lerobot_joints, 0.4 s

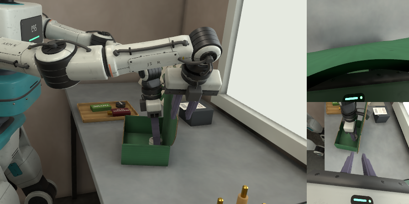R joints 88 31 -64 35 103 -101 -84, 617 -251 229, -1 56 -83, 100 4 2, 30. L joints 80 -8 -90 47 74 -79 57, 578 -58 41, 17 0 -99, 0 -100 0, 47. Torso joints 357. Base. Camera 472 -989 536, 8 93 -35, 99 -6 8
{"right_j1.pos": 88.3, "right_j2.pos": 30.9, "right_j3.pos": -63.7, "right_j4.pos": 35.4, "right_j5.pos": 102.7, "right_j6.pos": -100.7, "right_j7.pos": -83.7, "right_grip.pos": 23, "left_j1.pos": 80.2, "left_j2.pos": -8.3, "left_j3.pos": -90.3, "left_j4.pos": 46.9, "left_j5.pos": 73.7, "left_j6.pos": -78.8, "left_j7.pos": 56.8, "left_grip.pos": 37, "t1.pos": 357.0, "forward.pos": 0.0, "left.pos": 0.0, "turn_left.pos": 0.0}

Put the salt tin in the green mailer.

{"right_j1.pos": 88.3, "right_j2.pos": 30.9, "right_j3.pos": -63.7, "right_j4.pos": 35.4, "right_j5.pos": 102.7, "right_j6.pos": -100.7, "right_j7.pos": -83.7, "right_grip.pos": 23, "left_j1.pos": 78.1, "left_j2.pos": -8.9, "left_j3.pos": -90.8, "left_j4.pos": 45.1, "left_j5.pos": 72.6, "left_j6.pos": -76.9, "left_j7.pos": 56.1, "left_grip.pos": 46, "t1.pos": 357.0, "forward.pos": 0.1, "left.pos": -0.1, "turn_left.pos": 0.0}
